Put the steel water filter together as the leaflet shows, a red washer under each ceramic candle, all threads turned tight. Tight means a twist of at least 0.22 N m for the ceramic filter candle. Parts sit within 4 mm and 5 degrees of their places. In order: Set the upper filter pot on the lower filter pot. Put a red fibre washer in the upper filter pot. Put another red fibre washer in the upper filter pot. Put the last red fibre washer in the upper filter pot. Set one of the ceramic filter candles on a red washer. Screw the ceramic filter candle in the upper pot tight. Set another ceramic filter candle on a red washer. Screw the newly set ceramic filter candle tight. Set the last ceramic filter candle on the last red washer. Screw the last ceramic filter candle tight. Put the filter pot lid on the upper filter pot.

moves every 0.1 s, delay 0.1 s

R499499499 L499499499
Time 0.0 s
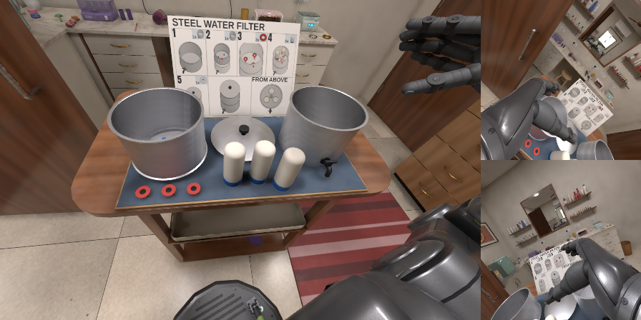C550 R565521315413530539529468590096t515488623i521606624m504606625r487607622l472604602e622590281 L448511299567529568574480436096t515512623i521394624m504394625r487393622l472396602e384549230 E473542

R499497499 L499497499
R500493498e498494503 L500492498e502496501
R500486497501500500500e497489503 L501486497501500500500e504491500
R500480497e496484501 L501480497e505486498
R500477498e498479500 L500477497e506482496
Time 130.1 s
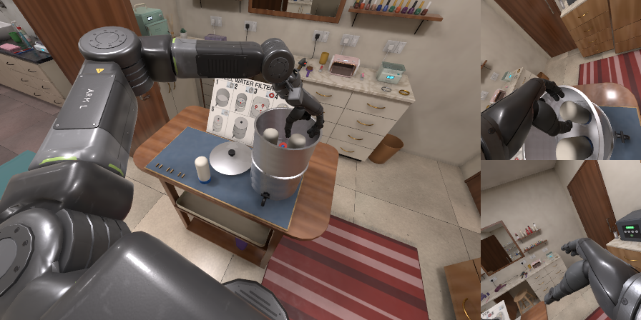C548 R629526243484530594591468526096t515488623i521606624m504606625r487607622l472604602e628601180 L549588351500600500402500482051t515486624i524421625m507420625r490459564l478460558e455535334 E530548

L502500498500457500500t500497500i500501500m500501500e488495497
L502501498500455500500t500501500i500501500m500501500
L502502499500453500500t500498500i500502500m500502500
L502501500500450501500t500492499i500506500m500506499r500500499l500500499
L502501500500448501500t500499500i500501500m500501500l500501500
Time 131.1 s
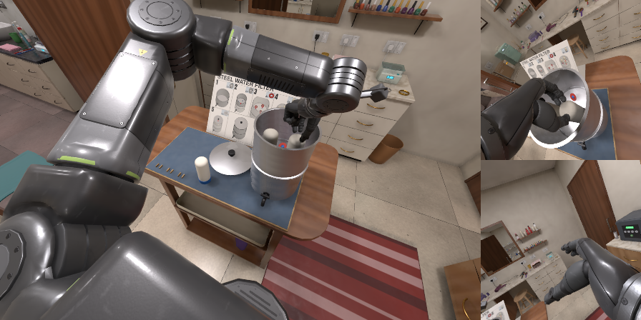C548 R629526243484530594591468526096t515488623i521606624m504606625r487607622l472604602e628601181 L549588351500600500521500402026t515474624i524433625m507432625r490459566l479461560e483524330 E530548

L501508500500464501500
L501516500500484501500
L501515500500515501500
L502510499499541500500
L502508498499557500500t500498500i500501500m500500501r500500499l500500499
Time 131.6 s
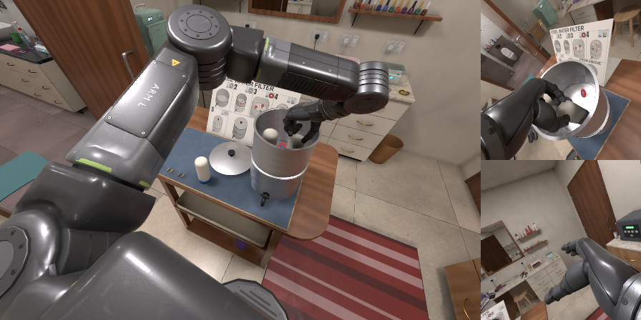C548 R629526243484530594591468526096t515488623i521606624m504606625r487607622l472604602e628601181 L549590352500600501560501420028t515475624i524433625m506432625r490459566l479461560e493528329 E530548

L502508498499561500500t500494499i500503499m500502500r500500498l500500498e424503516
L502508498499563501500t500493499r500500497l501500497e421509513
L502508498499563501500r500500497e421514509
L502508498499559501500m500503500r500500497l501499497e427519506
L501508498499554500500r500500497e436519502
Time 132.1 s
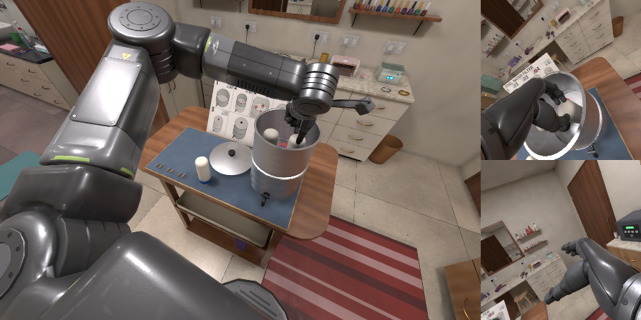C548 R629526243484529594591468526096t515488623i521606624m504606625r487607622l472604602e628601181 L550590352500600501465500406026t516474624i524434625m506431624r490459564l479461557e470528333 E530548

L501508499499550500500
L501508499499547500500
L501508499500545500500
L502508499500544500500
L502508499500545500500r500499499l500499499e482544505
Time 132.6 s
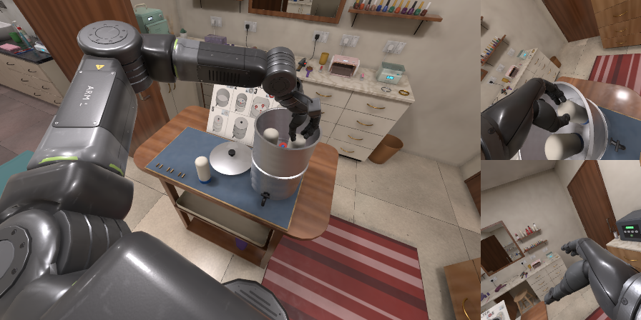C548 R629526243484529594591468526096t515488623i521606624m504606625r487607622l472604602e628601181 L550590352500600500407500463026t516474624i524434625m506431625r490459561l479460555e456534334 E530548

L502507499499546501500e492554506
L501508499499551501500e506558505
L501508499499557501500r499500499l500500499
L501508499499561500500
L501508499499562500500
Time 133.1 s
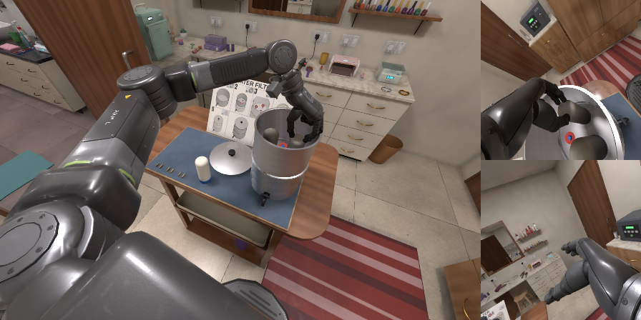C548 R629526243484530594591468526096t515488623i521606624m504606625r487607622l472604602e628601181 L550590352500600500409499542026t516474624i524434625m506431625r490459560l479459554e464553337 E530548

L501504499500546500500r500499499
L501499499500522500500
L501497500500490500500e474499504
L501498500500463500500
L500499499500446500500t500495499m500502499r500500499l500500499
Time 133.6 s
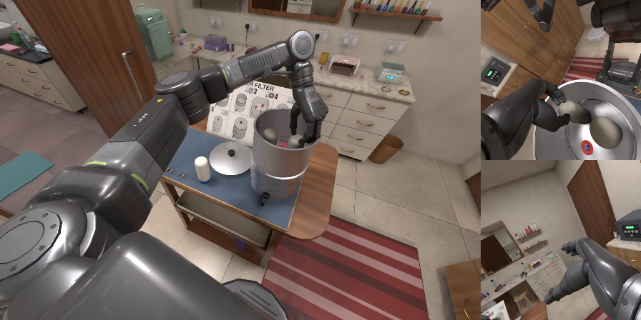C548 R629526243484530594591468526096t515488623i521606624m504606625r487607622l472604602e627601180 L549590351500600500449500586024t516473624i524435625m506432625r490458559l478459554e478554336 E530548

L500500498501441500500t499505501i500497501m500499501r500501504l500501503e430497500
L501500498501444500500m500499501
L502500499501448499500m500499501
L502501499500451499500r500500502l500500502
L502501499500452499500r500500502
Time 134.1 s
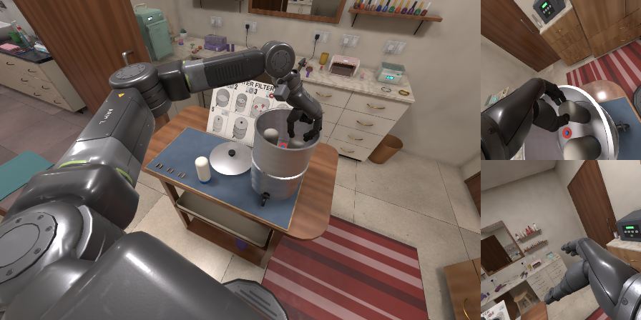C548 R629526243484530594591468526096t515488623i521606624m504606625r487607622l472604602e628602181 L550590352499600500400499506026t515473624i524433625m506432626r490459563l478460556e457550337 E530548

L502500498500453499500r500500502l501500502e478483495
L502500498500452500500r500500502
L502500498499450500500
L503502499499447500500r500501501l500500501e509492500
L503502500500443500500
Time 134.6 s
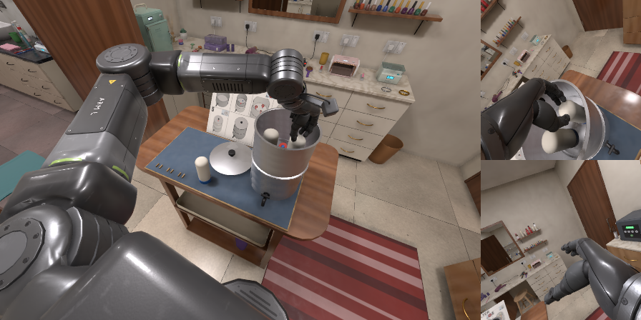C548 R629526243484530594591468526096t515488623i521606624m504606625r487607622l472604602e628601181 L549589351500600500428500430027t515474624i524433625m506432626r490459565l479460559e459542336 E530548

L503501500500441501500e526493499
L502502500500439501500
L502501499500438501500e533488493
L502502499499439501500e532473487
L501502499500446501500e525469485
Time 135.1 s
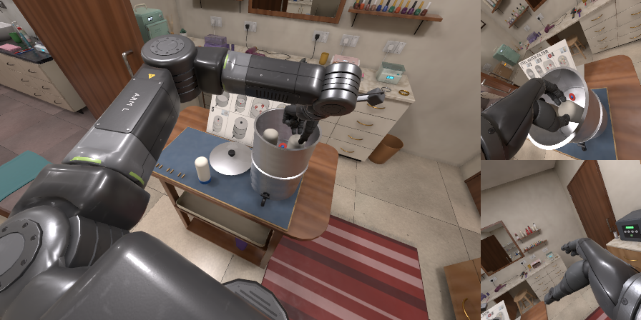C548 R629526243484530594591468526096t515488623i521606624m504606625r487607622l472604602e628601181 L549590351501600500521500402027t515474624i524433625m506432626r490460566l478460559e482537334 E530548

L501507499500466501500e508481492
L501510499500494501500e486492502
L501510499499526500500e460494511
L502509499498549500500m500502500
L502508499498559501500t500499500
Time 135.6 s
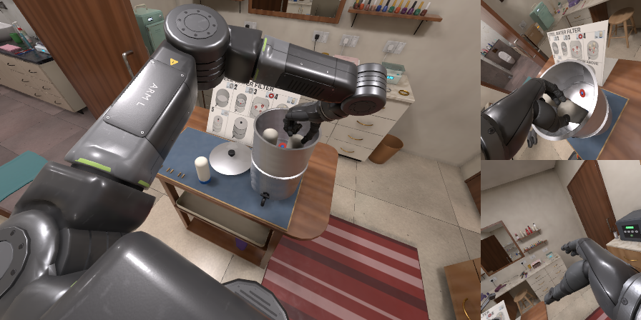C548 R629526244484529594591468526096t515488623i521606624m504606625r487607622l472604602e628601181 L549591352500600502555501416028t515475624i524433625m506431625r490460566l478460559e492527329 E530548

L502508499499562501500m500502501
L502508498499562501500t499498500
L502508498499562500500m500502501
L502508498499558500500e430520504
L501508498499555500500t499497500m501503501
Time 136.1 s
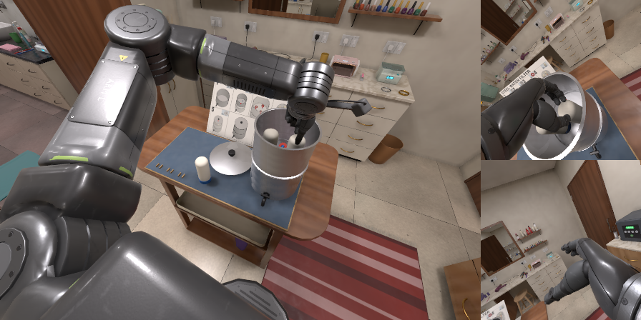C548 R629526243484529594591468526096t515488623i521606624m504606625r487607622l472604602e628601181 L550591352500600501458500409028t515475625i524432625m506431625r490460566l478460559e467529334 E530548

L501508498499550501500
L501508498499546500500
L501508498499544500500
L501508499499544500500t500497499e479538504
L501508499500545501500e487547505
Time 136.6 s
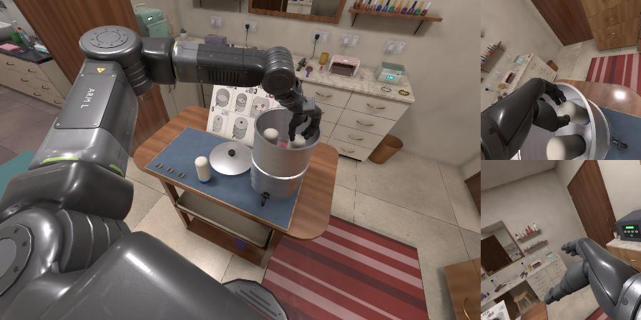C548 R629526243484530594591468526096t515488623i521606624m504606625r487607622l472604602e628601181 L550590352500600500405500470028t514475625i524432625m507431626r490460566l478460559e455536335 E530548

L500508499499547501500t500496499m500503500e497547505
L500509499499552501500e512535504
L500509499499557501500t500495499e523523502
L500508499500561501500e535516500
L500508500500556500500e539511499
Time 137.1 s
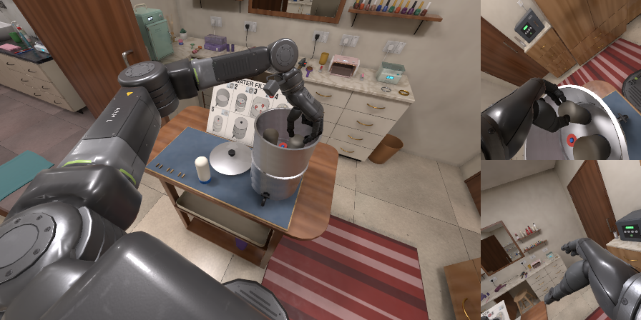C548 R629526243484530594591468526096t515488623i521606624m504606625r487607622l472604602e628601181 L550590352500600500414500550028t515475625i524432625m506432625r490460566l478460559e465550337 E530548

L500508500499536500500e522506499
L500508500499516501500t500494499
hold
hold
L500507500i500499500m500502500
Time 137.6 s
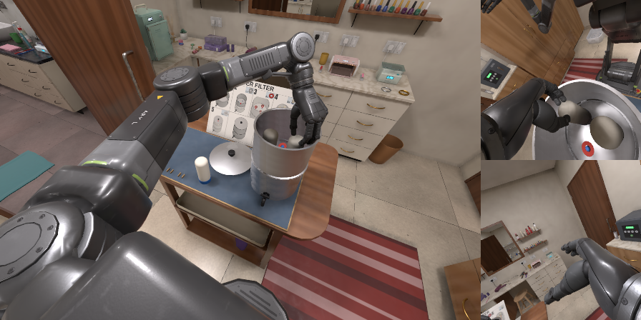C548 R629526243484530594591468526096t515488623i521606624m504606625r487607622l472604602e628601181 L550591351500600499451501587028t515476624i524432625m506432625r490460566l478460559e480552337 E530548

L501502500t500495499m500501500
L501498501501497501500
L501497501501477500500i500499500m500501500
L501498500501455500500m500501500e437501506
L499500499500443500500t500501500m500498500
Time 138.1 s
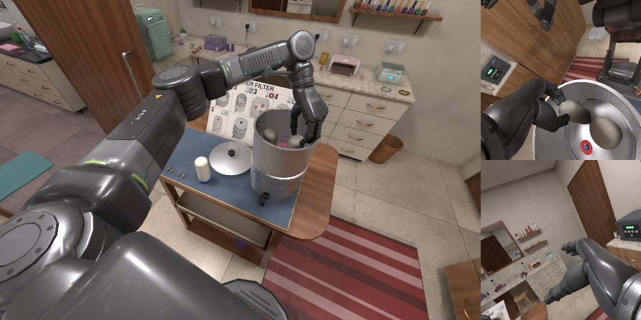C548 R629526243484530594591468526096t515488623i521606624m504606625r487607622l472604602e627601180 L550590351499600500442499581025t515472624i524431625m506433625r490460566l478460559e477551336 E530548

L500499498500442499500t500504501e432492498
L501500498501447499500e444485495
L503500498501452499500
L503500498500454499500
L502500499500454499500t500501500e471483493
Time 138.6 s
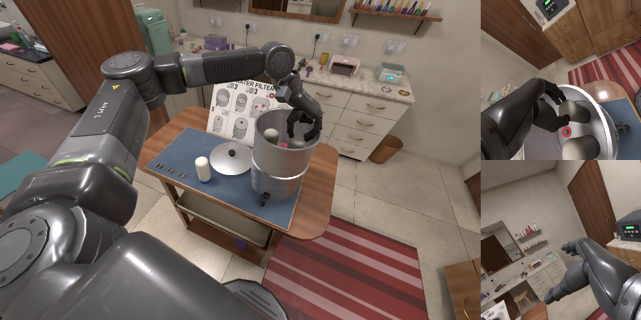C548 R629526243484530594591468526096t515488623i521606624m504606625r487607622l472604602e628601181 L550590352499600501400499503029t515475624i524431625m506431625r490460566l478460559e457544336 E530548

L502501499500454499500
L501501498500454500500e490482495
L502501498499452500500
L502501499500449500500e507488498
L503502500500445500500
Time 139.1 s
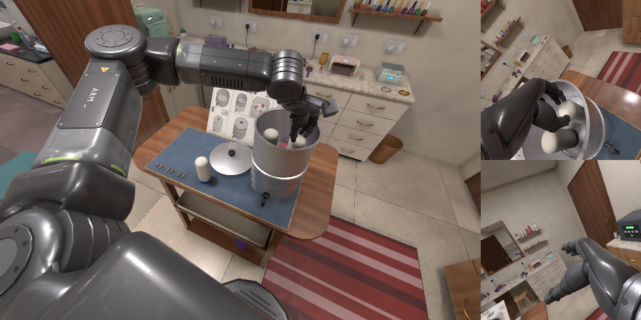C548 R629526243484530594591468526096t515488623i521606624m504606625r487607622l472604602e628601181 L549590351500600500422500437030t515475624i524431625m506431625r490460566l478460559e459534335 E530548

L503501500500442501500e526490497
L502501500499439501500
L501501500500438501500
L501501500500439501500e532495492
L502503499500445501500e527484487
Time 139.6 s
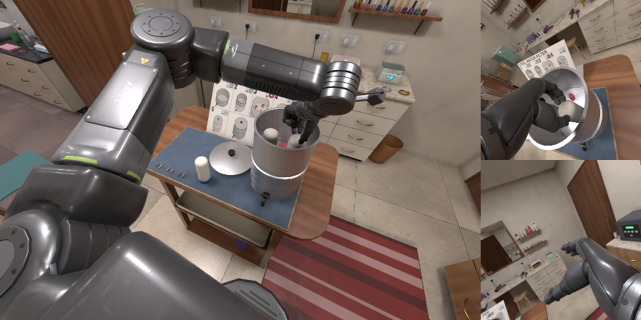C548 R629526243484530594591468526096t515488623i521606624m504606625r487607622l472604602e628601181 L549589351501600500519500402030t515476624i524431625m506431625r490460566l478460559e482530332 E530548

L502506499500464501500
L501510499500490500500
L500510500499523500500e462496512
L501508499498547500500e442495516
L502507499498559501500e429503519
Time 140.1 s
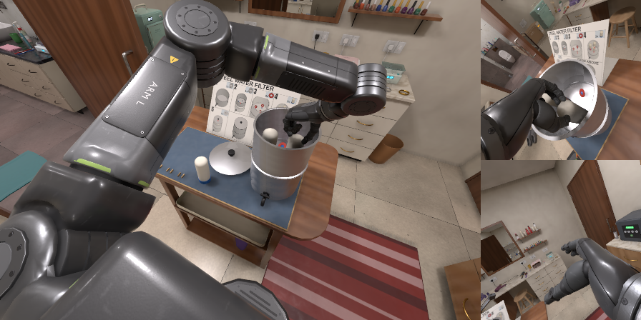C548 R629526243484530594591468526096t515488623i521606624m504606625r487607622l472604602e628601181 L549591352500600501562501421031t515476624i524431625m506430625r490460566l478460559e492525328 E530548

L502507498499562501500e422510518
L502507498499562501500t499498500m500502501e421511513
L502506498499561500500e422516509
L501506498499558500500e428521506
L501507498500553500500e438521503
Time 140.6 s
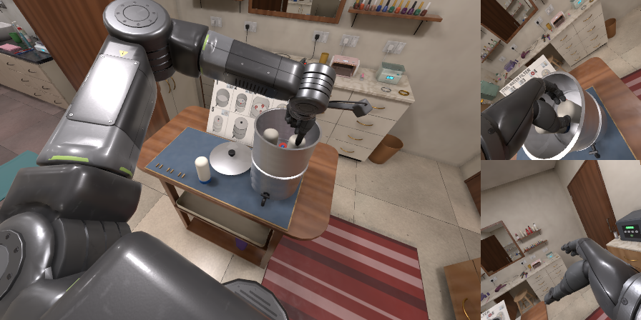C548 R629526243484529594591468526096t515488623i521606624m504606625r487607622l472604602e628601181 L550591352500600500460500408031t515477625i524431625m506430625r490460566l478460559e469526333 E530548

L501507499500548500500m500503500
L501507499499545500500t499498499
L501506499499543500500m501503500
L501506499499543500500t499497499e475537504
L501506499499544500500m501503500e484549506
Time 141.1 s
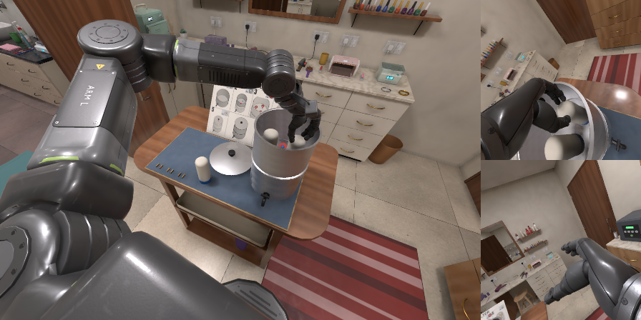C548 R629526243484529594591468526096t515488623i521606624m504606625r487607622l472604602e628602181 L550591352500600500406500466031t515477624i524431625m506430625r490460566l478460559e456534334 E530548

L501506499499546500500m500503500e494556507
L500506500500551500500t499496500e508547505
L500506500500558501500m500503500
L501506500500562501500t499495500
L501506500499560500500m500504500
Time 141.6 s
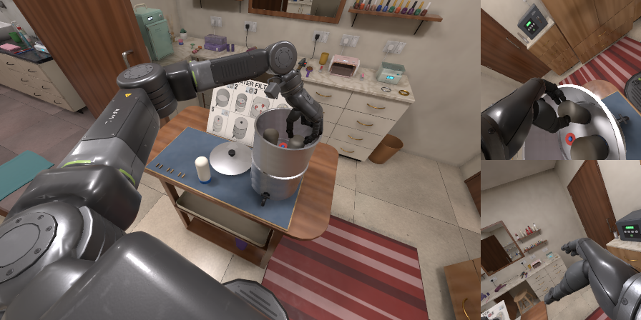C548 R629526243484530594591468526096t515488623i521606624m504606625r487607622l472604602e628601181 L550591352500600501407500536031t515477624i524431625m506430626r490460566l478460559e464552337 E530548

L501502500499542500500
L501497500499516500500
L501496500500484500500t499495499e466498504
L500497500501458500500m500503499e438500505
L499499499501444500500m500499499
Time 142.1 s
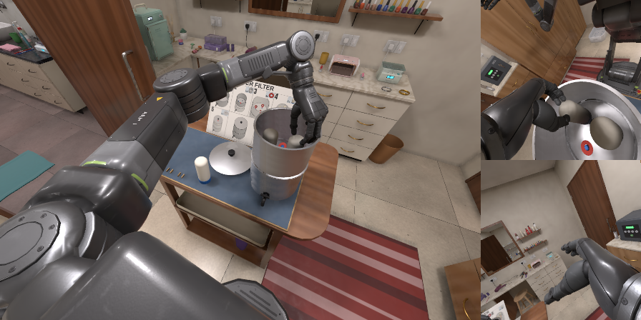C548 R629526243484530594591468526096t515488623i521606624m504606625r487607622l472604602e627601180 L550590351500600500443500582027t514474625i524431625m506433626r490460566l478460559e477553336 E530548

L500500498500442500500t500502500m500497500e431496499
L501500498500445499500t501503500
L502500498500450499500
L503500498500452499500
L502501499500453499500t500501500
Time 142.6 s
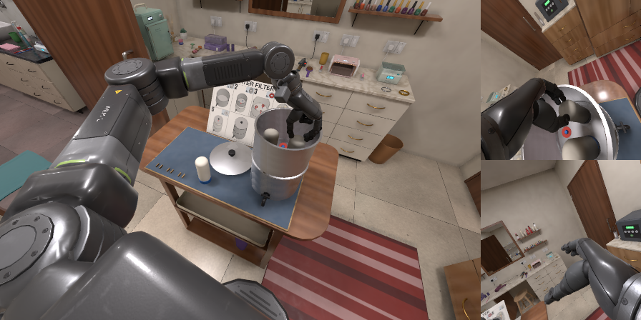C548 R629526243484530594591468526096t515488623i521606624m504606625r487607622l472604602e628601181 L550590352499600500400499503029t515475624i524431625m506431625r490460566l478460559e457548336 E530548

L502501499500453500500e481483495
L502501499500452500500
L503500498500449500500e500485498
L502501498500447500500
L502501499500443500500e519490499
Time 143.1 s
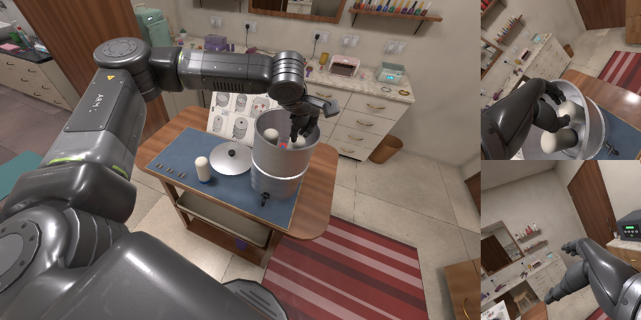C548 R629526243484530594591468526096t515488623i521606624m504606625r487607622l472604602e628602181 L550590351500600500430500429029t515475624i524431625m506431625r490460566l478460559e459539336 E530548

L502502500500441500500
L503501501500439501500e532494496
L502502500499439501500e533491493
L502501499499439501500e534479487
L501502499500446501500e525476486
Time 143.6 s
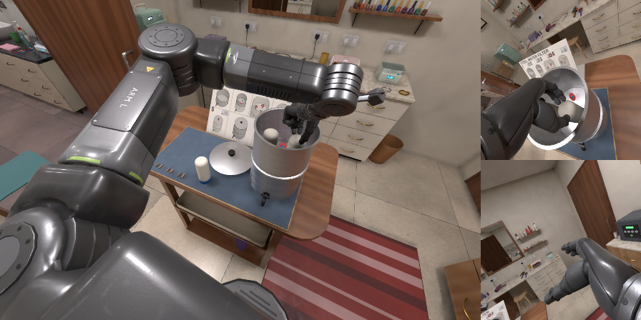C548 R629526243484530594591468526096t515488623i521606624m504606625r487607622l472604602e628601180 L550590351501600500522500402029t515475624i524431625m506431625r490460566l478460559e483533333 E530548

L501507499500468501500e508483492
L501511500500497501500e484493503
L501509500499528500500e459493511
L501507499498550500500e439497517
L502506498498561500500t500500501m500500501e425503519
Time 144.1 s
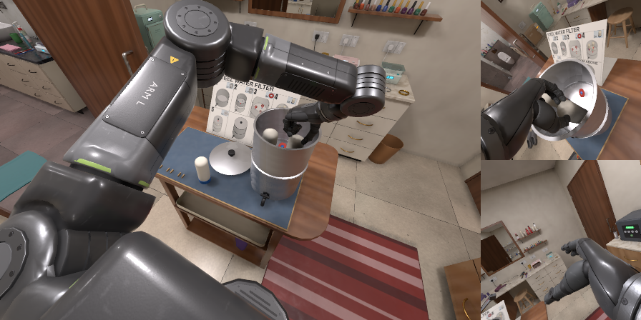C548 R629526244484530594591468526096t515488623i521606624m504606625r487607622l472604602e628601181 L549591352500600501554501416031t515476624i524431625m506429625r490460566l478460559e492526328 E530548

L502506498499562501500t500496500i500502500m500502500e422510517
L502506498500563501500t499493499i500504499m500503499r500500497l500500498e421512512
L502506498500560500500e424516508
L501506498499556500500r500500497l501500497e431518504
L501506499499552500500t500495499i499502500r500500497
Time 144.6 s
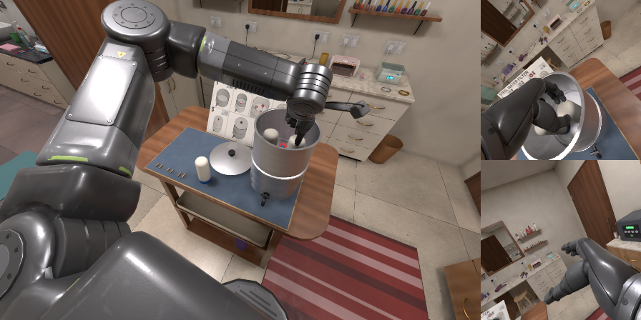C548 R629526243484529594591468526096t515488623i521606624m504606625r487607622l472604602e628601181 L550592352500600500456500410030t516475624i524432625m506429625r490460564l478460558e468527333 E530548

L501506499500548500500l501499498
L501506499500545500500t501495499r500500497l500500498
L502506500500543500500
L502506500499542500500i500503499m500505499r500499498l500500498e476537504
L502505500499543500500e485549506
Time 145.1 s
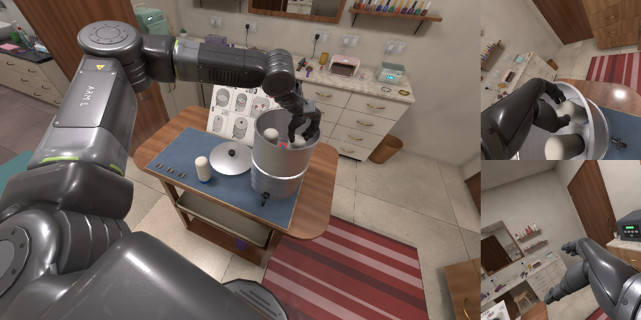C548 R629526243484530594591468526096t515488623i521606624m504606625r487607622l472604602e628601181 L550591352499600500405499469030t516475624i523431625m506429625r490460560l479460555e456534334 E530548

L501505500499546500500e494554506
L501506500500552500500t499494499r500499499l500499499e508547504
L501506500500557500500e521531502
L501506499499561500500r500499499e534516500
L501506500499558500500e539505498
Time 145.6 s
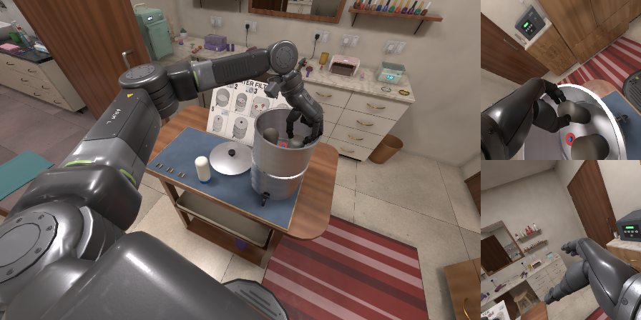C548 R629526243484530594591468526096t515488623i521606624m504606625r487607622l472604602e628601181 L550591352499600501412499548030t517476624i524432625m506429625r490459558l478459553e465552337 E530548

L501505500499540499500m500503500e525501499
hold
L501505499500504500500
hold
Lt499494499
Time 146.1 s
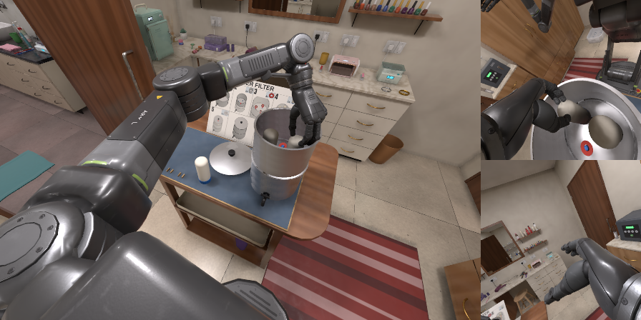C548 R629526243484530594591468526096t515488623i521606624m504606625r487607622l472604602e628601181 L549592352501600500450501587029t517475624i524432625m506429625r490458558l478459553e480552336 E530548

L502503500
L502498500t500494499m500503499
L502496500500488500500
L502497500501466500500m500503499
L500499499501449500500t499498499e429499504
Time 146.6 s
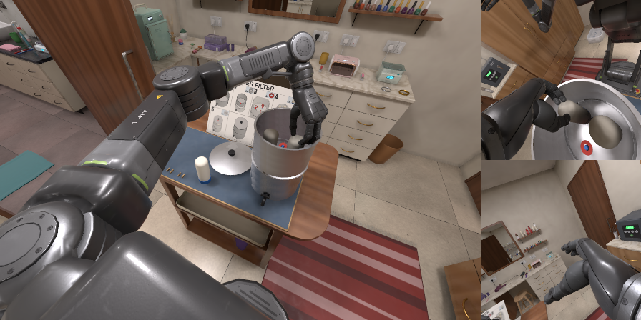C548 R629526243484530594591468526096t515488623i521606624m504606625r487607622l472604602e628601181 L549591351500600500450500586027t516474624i524433625m506431625r490458558l478459553e479551336 E530548

L499500499500442500500t499505501i500497501m500499501r500502508l501502507
L500499498500443499500t499507502e437487496
L502500498500448499500t499505501
L503500498500453499500e460482493
L503501498500455499500
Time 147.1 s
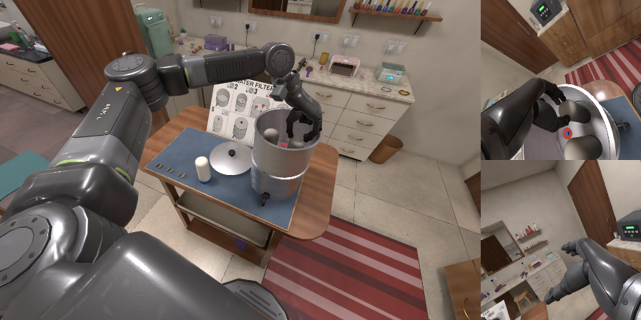C548 R629526243484530594591468526096t515488623i521606624m504606625r487607622l472604602e628601181 L550590352499600500400499510030t515476625i523431625m506431625r490460565l479461559e457546336 E530548

L502500499500455500500
L501501499500454500500e484481494
L502501499500453500500
L502501498500451500500
L502501499500447500500e513489498
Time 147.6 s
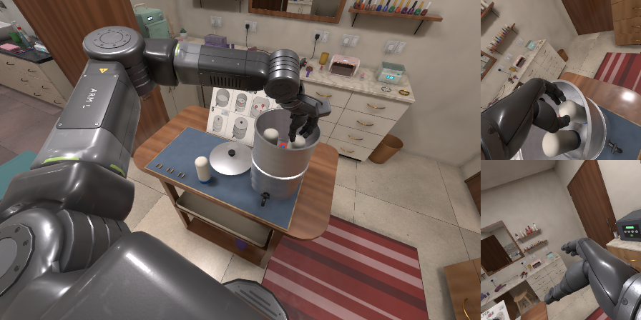C548 R629526243484530594591468526096t515488623i521606624m504606625r487607622l472604602e628601181 L549590352500600500418500443030t515476624i523431626m506431625r490460566l479461560e458534334 E530548

L502501500500443500500
L503501500500439500500
L502501500499438501500e534497496
L502501500499438501500
L501501500500439501500e531494491
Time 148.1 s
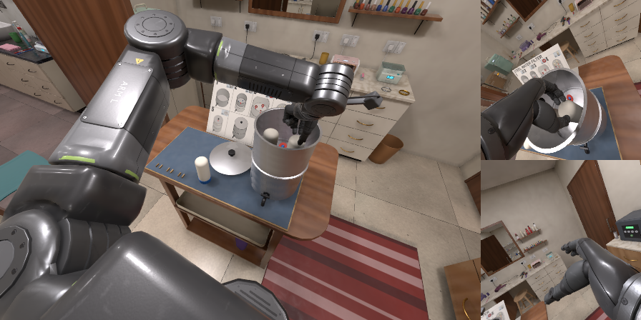C548 R629526243484530594591468526096t515488623i521606624m504606625r487607622l472604602e628601181 L549590351501600500508500400030t515476624i523431626m506431625r490460566l479461560e480529333 E530548

L501505499500454501500e520490491
L501509500500476501500e502490496
L501510500499507501500e476494506
L501508499499536500500e452494513
L501507499499555500500t501499500m501500501e433500519
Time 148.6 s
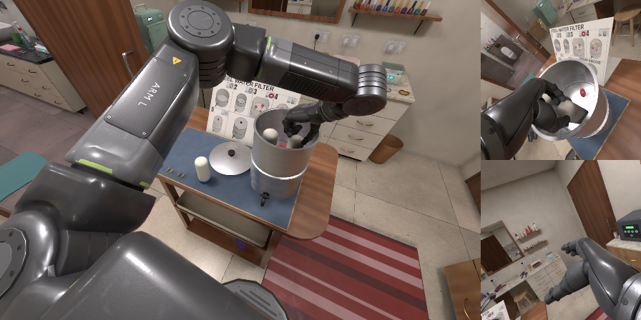C548 R629526243484530594591468526096t515488623i521606624m504606625r487607622l472604602e628601181 L549592352500600501562501421031t515477624i523431626m506430625r490460566l479461560e494526328 E530548

L502507499499561501500t500498500e424506519
L502507499499563501500e421509515
L502507498499562501500
L502506498499559500500t499497500m500501501
L501507498499554500500
